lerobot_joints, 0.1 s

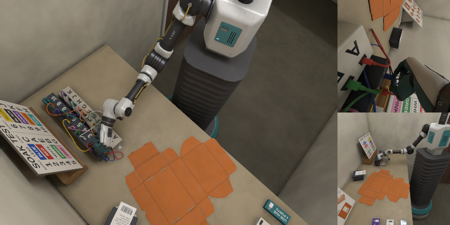R joints 21 14 71 40 -25 -98, 651 -355 917, 74 -48 -46, 57 82 6, 0, tips 17 38 106, 19 53 107, 7 44 67, -9 40 58, -21 39 53. Torso joints 458. Base. Camera 821 -30 2041, -41 -7 -91, -39 91 11
{"j1.pos": 21.1, "j2.pos": 14.2, "j3.pos": 70.6, "j4.pos": 40.0, "j5.pos": -24.6, "j6.pos": -98.4, "grip.pos": 0, "thumb_x.pos": 17.1, "thumb_y.pos": 38.3, "thumb_z.pos": 105.8, "index_x.pos": 19.0, "index_y.pos": 53.0, "index_z.pos": 107.2, "middle_x.pos": 6.7, "middle_y.pos": 43.6, "middle_z.pos": 66.5, "ring_x.pos": -9.5, "ring_y.pos": 40.4, "ring_z.pos": 58.5, "little_x.pos": -21.0, "little_y.pos": 39.2, "little_z.pos": 53.1, "t1.pos": 457.8, "forward.pos": 0.0, "left.pos": 0.0, "turn_left.pos": 0.0}

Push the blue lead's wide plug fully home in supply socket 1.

{"j1.pos": 21.0, "j2.pos": 14.4, "j3.pos": 68.9, "j4.pos": 42.3, "j5.pos": -23.8, "j6.pos": -100.8, "grip.pos": 0, "thumb_x.pos": 18.1, "thumb_y.pos": 44.3, "thumb_z.pos": 102.8, "index_x.pos": 20.0, "index_y.pos": 47.0, "index_z.pos": 104.2, "middle_x.pos": 6.7, "middle_y.pos": 43.6, "middle_z.pos": 63.5, "ring_x.pos": -9.5, "ring_y.pos": 41.3, "ring_z.pos": 56.9, "little_x.pos": -20.6, "little_y.pos": 40.0, "little_z.pos": 52.3, "t1.pos": 457.7, "forward.pos": -0.1, "left.pos": 0.0, "turn_left.pos": 0.0}
